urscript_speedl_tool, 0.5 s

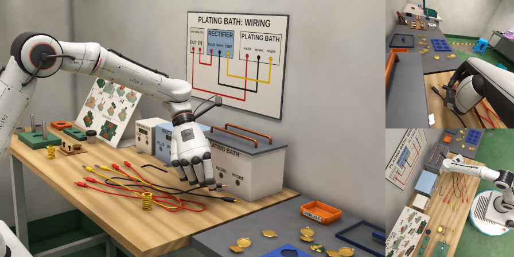R 67 482 1145, 34 94 0, 1 0 -100, 0, tips 23 52 154, 26 78 157, 9 62 90, -14 59 80, -31 59 73. Base. Camera 1323, 1 26 97, 100 -2 0

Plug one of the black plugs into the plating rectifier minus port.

speedl(in_tool([-0.096, -0.158, -0.103, 0.09, -0.36, -0.40]), a=5)
rq_move(254)
set_thumb([0.004, 0.022, -0.014])
set_index([0.004, -0.020, -0.016])
set_middle([0.000, 0.004, -0.003])
set_ring([0.000, 0.005, -0.001])
set_little([-0.001, 0.001, -0.002])
set_base([0.000, 0.000, 0.000])
